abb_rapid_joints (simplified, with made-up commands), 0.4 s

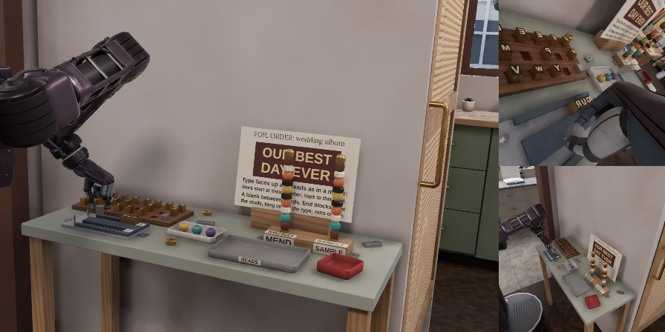R joints 110 -7 -129 108 -94 81 -17, 412 19 57, 0 0 -100, 61 -79 0, 5, tips 13 26 104, 14 51 105, 6 37 56, -8 33 51, -18 33 46. Torso joints 638. Base. Camera -541 -975 462, 83 51 -21, 53 -85 5
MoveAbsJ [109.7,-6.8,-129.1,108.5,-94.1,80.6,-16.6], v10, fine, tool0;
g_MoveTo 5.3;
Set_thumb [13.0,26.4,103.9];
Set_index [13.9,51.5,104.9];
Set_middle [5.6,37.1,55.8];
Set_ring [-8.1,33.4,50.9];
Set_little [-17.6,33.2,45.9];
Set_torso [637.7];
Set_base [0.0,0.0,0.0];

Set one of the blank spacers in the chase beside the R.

MoveAbsJ [113.5,3.6,-131.8,120.0,-117.6,70.5,-38.2], v150, fine, tool0;
g_MoveTo 0.0;
Set_thumb [15.0,42.4,98.9];
Set_index [15.9,35.5,98.9];
Set_middle [5.6,38.1,52.5];
Set_ring [-8.1,34.3,48.0];
Set_little [-17.8,34.2,43.0];
